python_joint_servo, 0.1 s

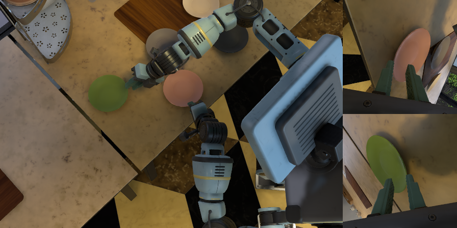R joints -46 124 70 93 -113 38 -50, 699 -328 817, 69 15 -71, -70 -13 -71, 22. L joints 104 -5 -77 93 -131 64 -62, 474 -239 821, 29 -65 -70, 28 -64 71, 22. Torso joints 274. Camera 518 232 2097, 2 -33 -94, -100 -1 -2
right.servo_j([-0.798, 2.170, 1.214, 1.624, -1.967, 0.656, -0.865])
right.gripper.move(0.022)
left.servo_j([1.823, -0.079, -1.341, 1.619, -2.290, 1.118, -1.081])
left.gripper.move(0.022)
torso.move(0.274)

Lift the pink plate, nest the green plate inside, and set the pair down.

right.servo_j([-0.797, 2.169, 1.214, 1.625, -1.967, 0.656, -0.865])
left.servo_j([1.814, -0.095, -1.352, 1.586, -2.281, 1.082, -1.121])
